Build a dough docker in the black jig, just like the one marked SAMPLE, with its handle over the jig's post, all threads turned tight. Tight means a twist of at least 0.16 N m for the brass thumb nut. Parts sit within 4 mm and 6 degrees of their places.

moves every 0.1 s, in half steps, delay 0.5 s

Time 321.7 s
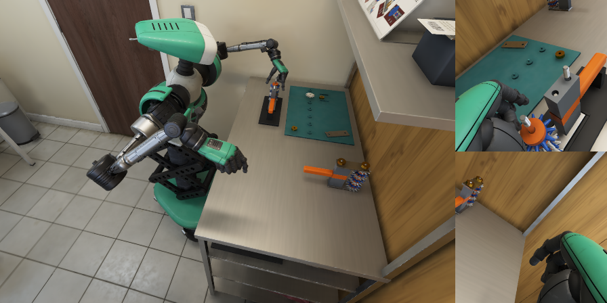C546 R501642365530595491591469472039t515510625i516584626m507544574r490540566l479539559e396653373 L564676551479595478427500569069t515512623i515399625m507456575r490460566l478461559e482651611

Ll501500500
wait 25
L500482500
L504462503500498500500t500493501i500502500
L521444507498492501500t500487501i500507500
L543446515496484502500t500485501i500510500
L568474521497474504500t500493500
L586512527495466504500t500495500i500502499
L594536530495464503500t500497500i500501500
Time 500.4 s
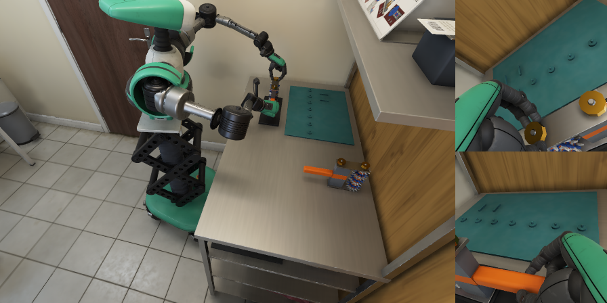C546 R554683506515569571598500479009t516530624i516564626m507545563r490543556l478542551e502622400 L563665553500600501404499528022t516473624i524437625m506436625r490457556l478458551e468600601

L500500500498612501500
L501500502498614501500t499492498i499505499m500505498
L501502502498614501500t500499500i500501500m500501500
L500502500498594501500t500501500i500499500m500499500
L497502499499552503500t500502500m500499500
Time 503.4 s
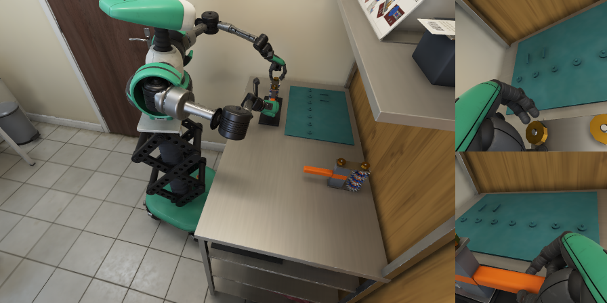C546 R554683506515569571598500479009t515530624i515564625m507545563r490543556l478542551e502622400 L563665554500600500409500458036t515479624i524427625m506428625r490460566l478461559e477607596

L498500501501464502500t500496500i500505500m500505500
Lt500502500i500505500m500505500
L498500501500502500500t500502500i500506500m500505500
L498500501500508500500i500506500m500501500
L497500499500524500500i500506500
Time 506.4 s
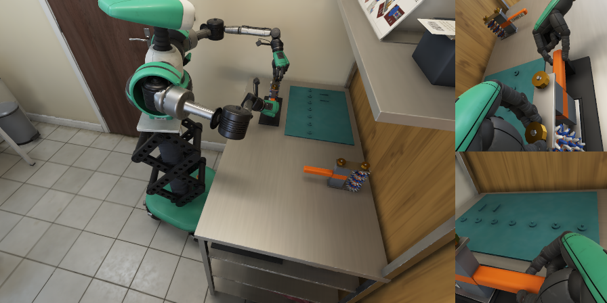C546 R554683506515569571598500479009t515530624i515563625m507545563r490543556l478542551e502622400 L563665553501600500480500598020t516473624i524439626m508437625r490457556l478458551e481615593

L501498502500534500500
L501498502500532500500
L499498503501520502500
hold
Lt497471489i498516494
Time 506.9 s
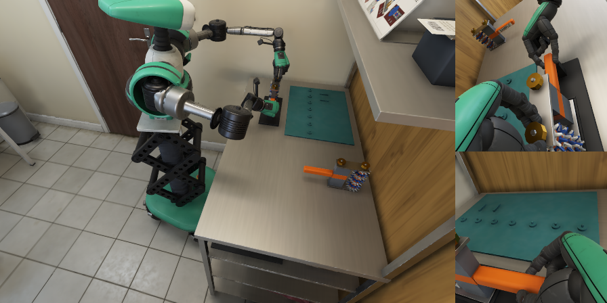C546 R554683506515569571598500479009t515530624i515563625m507545563r490543556l478542551e502622400 L563665553500600500490500600020t516473624i524439626m508437625r490457556l478458551e483615590

hold
Lt497478493i498512496m498513495
Lt499492498i499504499m499505498
Lt500501500i499499500m501500500
Lt500501500i499499500m501499500
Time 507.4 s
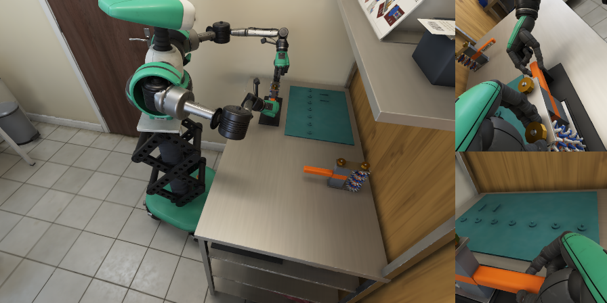C546 R554683506515569571598500479009t515530624i515563625m507545563r490543556l478542551e502622400 L563665553500600500508499600020t517473624i524439626m508437625r490457556l478458551e487615586

Lt499502500i499499500m501499500
Lt499502499i499499499m500498499
Lt499505500i499494499m500495499r500501501l500501501
Li500491499m499492499r500501502
Lt499503501i500491499m499494500r500502506l501502505
Lt499501501i500496500m499498500r500501504l501501504
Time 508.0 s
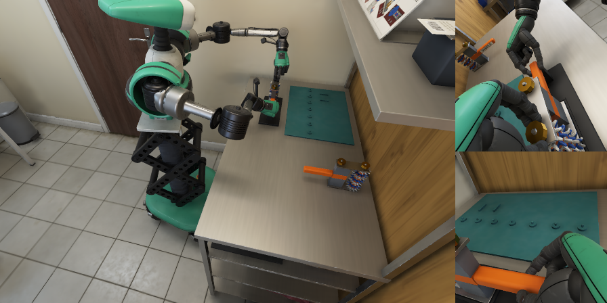C546 R554683506515569571598500479009t515530624i515563625m507545563r490543556l478542551e502622400 L563665554500600501508499600025t517475624i524435626m508434626r490457556l478458551e487615586

Li500501500r501503504l501501506
Lt499499500r500501505
Ll500501504
Ll500500502
hold
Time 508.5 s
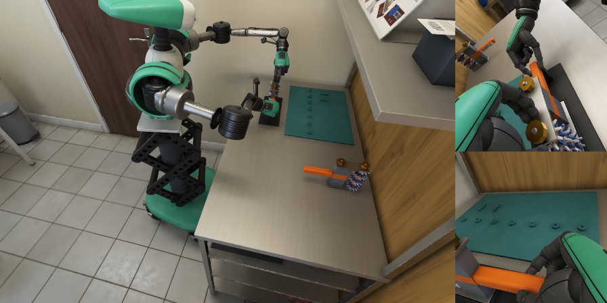C546 R554683506515569571598500479009t515530624i515563625m507545563r490543556l478542551e502622400 L563665554500600501508499600038t516479624i523426625m507427625r490459561l478460555e487615586

L500500500500492500500r500500501
L500500500500456500500e465492542
L501500502500416500500
L498498501500396500500
L497496499498394501500t500498500i500501500m500502500
L499496498497410499500t500496500i500504500m500504500e449480538
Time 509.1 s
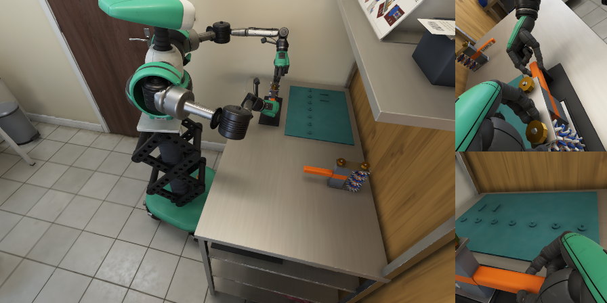C546 R554683506515569571598500479009t515530624i515563625m507545563r490543556l478542551e502622400 L563665554500600501508500600036t515479624i523428625m507427625r490460566l478461560e487615586

L499498498499434498500t500496500m500504500
L499498498500464500500t500496500i500504500m500504500
Lt500496500i500504500m500504500
L500500500500502500500t500499500m500504500
L500500500500508500500t500501500i500504500m500504500
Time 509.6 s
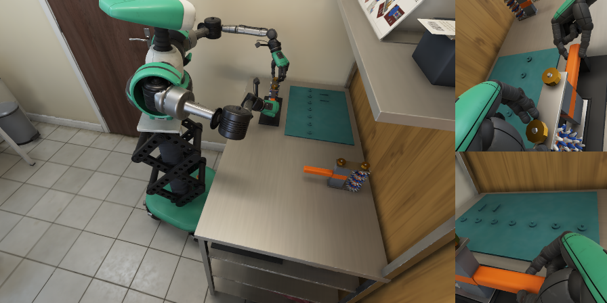C546 R554683506515569571598499479009t515530624i515563625m507545563r490543556l478542551e502622400 L563665554499600501437499577034t515478624i523428625m507428625r490460566l478461560e471612601

L500500500500522500500i500499500m500505500
L500500500500536500500t501488497i500504499m499504498r500500499l501500499
L498500501500546500500t502474492i499509497m499508496r500500497l501500497
L498500501499548498500t502472490i498512496m499509495
L499498498497548499500t500477493i498511497m500509496r500500497l501500497e530504479
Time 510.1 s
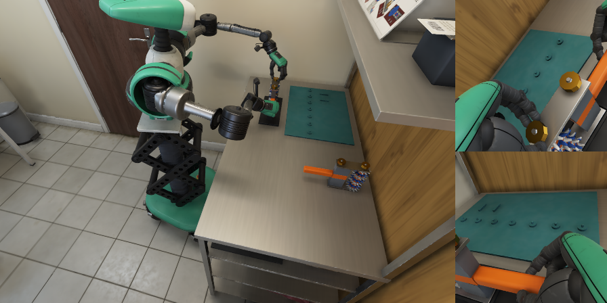C546 R554683506515569571598500479009t515530624i515563625m507545563r490543556l478542551e502622400 L563665554500600501422500562025t515474625i524434625m507435625r490460566l478461560e469611602

L498498496500546500500t499475491i498513496m500511495r500500497l501500498
L498498496500532500500t497472489i499515495m500512495l500500498
L499498498500514500500t497469487i498516494m500514494r500500497l500500498
Lt496469487i498515495l500500498
Lr500499497l500499498
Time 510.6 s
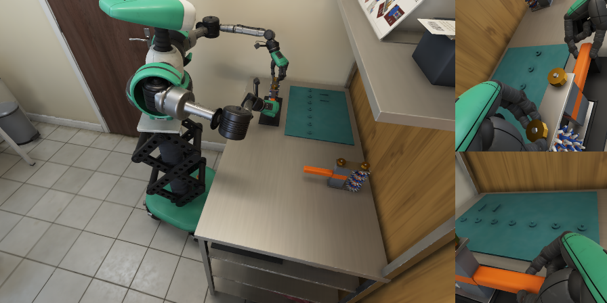C546 R554683506515569570598500479009t515530624i515563625m507545563r490543556l478542551e502622400 L563665554500600500448500585020t519471624i523434625m505436624r490460563l479461557e474613598

L499498498500502500500t495470487l500499498
L499498498500510500500
L499498498500518500500t494470487r500499498l500499498
L499498498500516500500
hold
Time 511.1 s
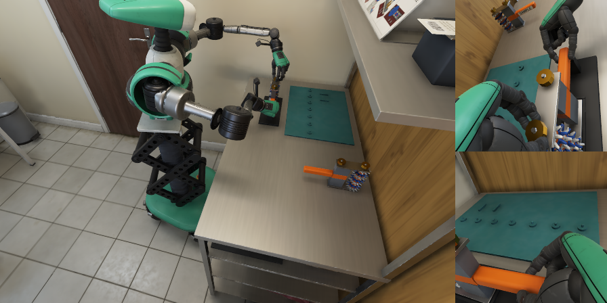C546 R554683506515569571598500479009t515530624i515563625m507545563r490543556l478542551e502622400 L563665554500600500464500593019t520470624i523435625m505437624r490461559l479460554e477614596

Lt493470487r500498499
hold
L499498498500502500500
L499498498500514500500t492470487r499499500
L499498498499528498500
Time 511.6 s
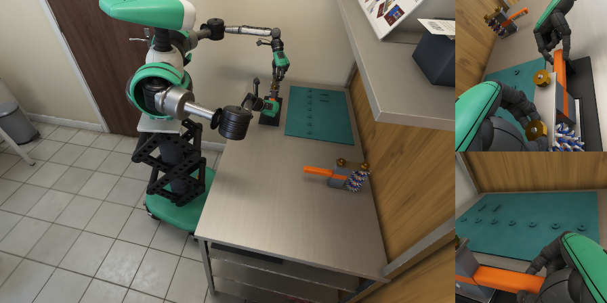C546 R554683506515569571598500479009t515530624i515563625m507545563r490543556l478542551e502622400 L563665554500600500472500596019t520470624i523435625m505437624r490459556l478459551e479614594

L499498498499524498500
L499498498500512500500t490470487
hold
hold
L499500498500516500500
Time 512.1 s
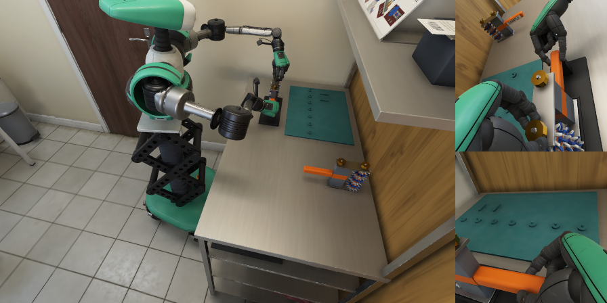C546 R554683506515569571598500479009t515530624i515563625m507545563r490543556l478542551e502622400 L563665554500600500481500598019t519470624i523435625m505437624r490457556l478459551e481615593

L499500498500526500500
L499500498500522500500t489470487m501514494
hold
hold
Rt500512496i502487496 Lt495477492i499511497m500510496
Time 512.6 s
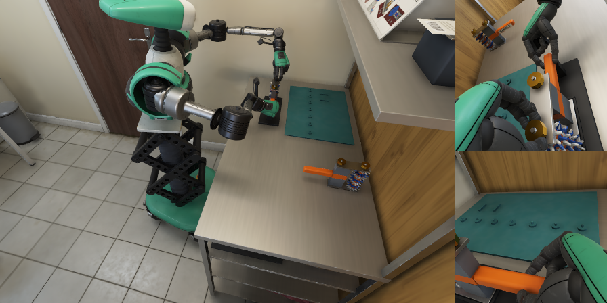C546 R554683506515569570598500479009t515530624i515563625m507545563r490543556l478542551e502622400 L563665554500600500489500599019t518470624i523435625m505437624r490457556l478459551e483615591

Rt500504499i501496499 Lt496492498i500504499m500504499
Rt500499500i500501500 Lt500501500i500499500m500499500
Rt500499500i500501500 L500500500i500498500
Rt500498500i500501500 Lt499501500i500498500m500498500
Rt500498500i500502500 Lt498501500i500497500m500498500
Rt501495500i500506500m500500502r500499501l500499501 Lt498506500i500494500m500494500r500501501l500501501
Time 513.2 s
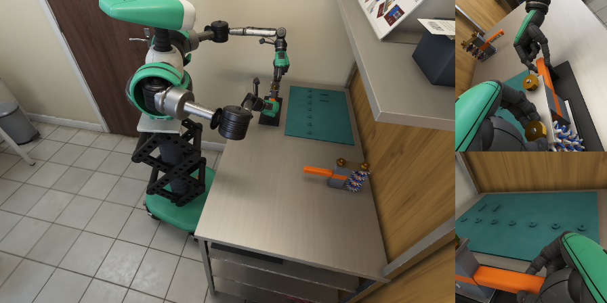C546 R554683506515569571598500479010t515529624i515564625m507545563r490543556l478542551e502622400 L563665554500600500498500600020t519471624i523435625m505437625r490457556l478459551e485615589

Rt501490500i500510500m500499506r501497503l500500503 Lt496511499i500490500m500489500r500500503
Rt500491500m500498507r500498506l501498505 Li500493500m501491500r500502506l501502505
Rm500499507r500499504l500499503 Lt497505500r500501503l501501504
Rm499500505r500500503l501498505 Lr500502506
Rm499501504r500501504 Lr500501505l500500502
Rr500500504 Lt500499500
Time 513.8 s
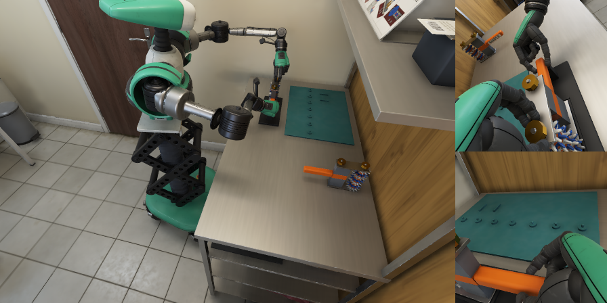C546 R554683506515569571598500479017t515525624i515569626m507544564r490542556l478541552e502622400 L563665554500600500498500600031t519476624i523429625m505431625r490457556l478459551e485615588

Rl500500502 Ll500500502
Rr500500502l500500501
Ll501500502
hold
R499496498 L500496500
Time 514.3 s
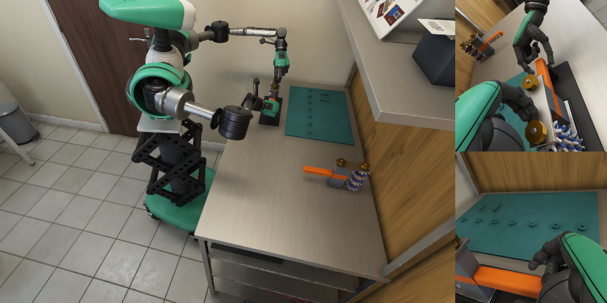C546 R554683506515569571598500479027t515517624i515576626m506543573r490540563l479539558e502622400 L563665554500600500498500600045t515484624i523424625m506424625r490460565l478461556e485615588

R496486487 L500480500l500500501
R493472472 L498460501e496478502
R490454456 L491448504500494500500
R486444443 L479444512497488499500
R482446431498500501500 L466456525496476500500i501500500
R481454420 L455468535493468499500
R479462410496498500500e437462424 L446476540493464499500
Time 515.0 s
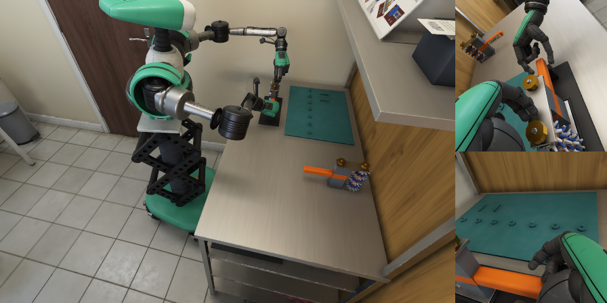C546 R553681504515569571598500479028t515517624i515576626m506544574r490540566l479539560e501620397 L563663554500600500498500600044t515483624i523424625m506424625r490460566l478461559e485613588

R477468402494498501500 L443476539491462500500
R477472398495500503500 L445476538490462498500
R476472396495500503500 L447474537492462497500
R476474396494500501500 L445476538494464496500
R477474398494498501500 L445476538492464497500
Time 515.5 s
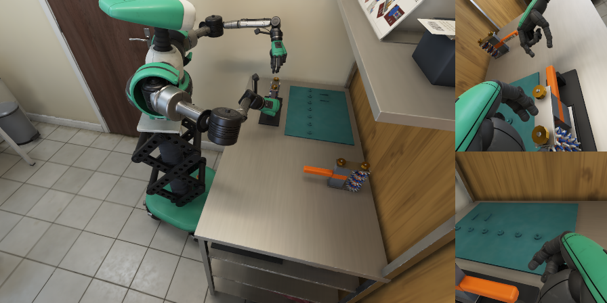C546 R550669487515570570598500479028t515517624i515576626m506544574r490540566l479539560e489611379 L555652559501600496480504598044t515483624i524424625m506424625r490460566l478461559e470611601

R480474403495498503500 L448478539492464497500
R481476409495498503500 L450480535494466496500
R485480427 L460484528496472497500
R488486448496500500500 L474488519496480497500
R496492473 L487494511
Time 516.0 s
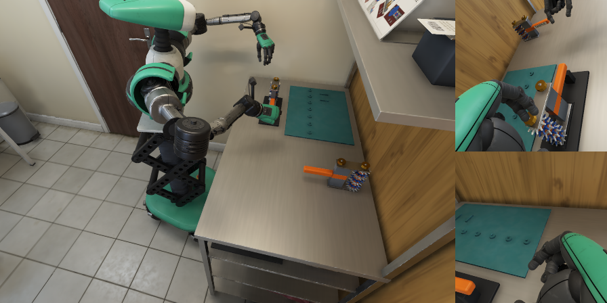C546 R544661459515574566598499479028t515517624i515576626m506544574r490540566l479539560e464609362 L541646568507599491448511585044t515483624i524424625m506424625r490460566l478461559e445612611

R500498491
hold
hold
hold
hold
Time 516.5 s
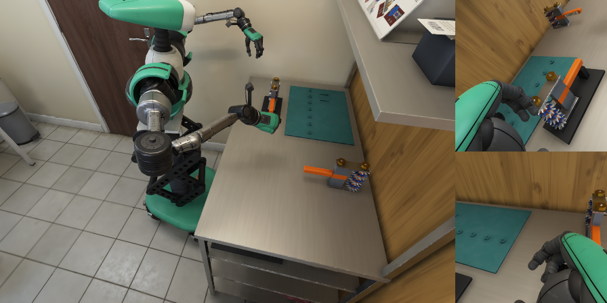C546 R540656440514576563598499479028t515517624i515576626m506544574r490540566l479539560e446615356 L531641575513598488429517569044t515483624i524424625m506424625r490460566l478461559e429613613

hold
hold
hold
hold
hold
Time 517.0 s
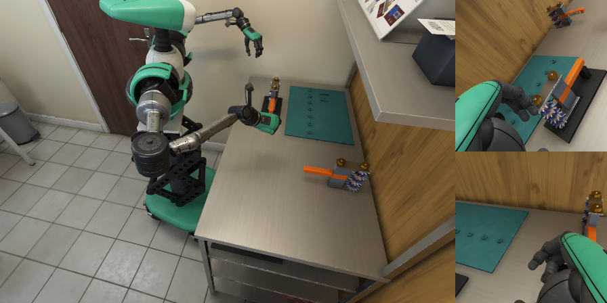C546 R540656440514576563598499479028t515517624i515576626m506544574r490540566l479539560e446615356 L531641576513598488429517569044t515483624i524424625m506424625r490460566l478461559e429613613

hold
hold
hold
hold
hold
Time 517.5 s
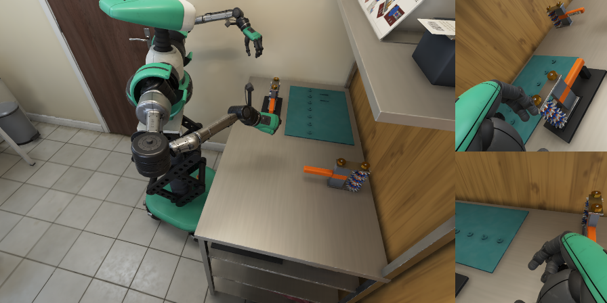C546 R540656440514577563598499479028t515517624i515576626m506544574r490540566l479539560e446615356 L531641576512599488429517569044t515483624i524424625m506424625r490460566l478461559e429613613

done
